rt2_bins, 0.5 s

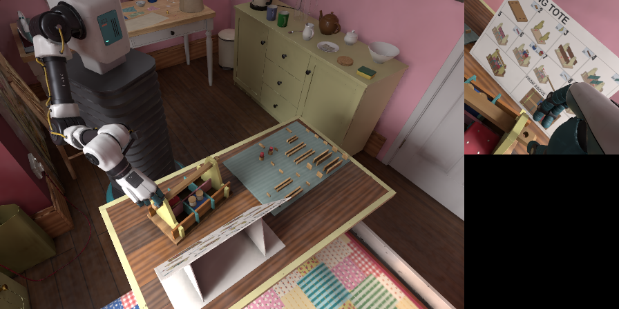R 540 -363 208, 0 15 -99, 100 -6 -1, 26, tips 15 27 124, 24 69 125, 6 67 125, -10 43 57, -22 42 52. Base. Camera 995 -666 966, -34 58 -74, 85 52 3

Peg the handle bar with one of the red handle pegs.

0 128 129 135 128 128 128 178 128 127 128 128 128 128 128 129 128 128 127 133 128 127 133 128 128 128
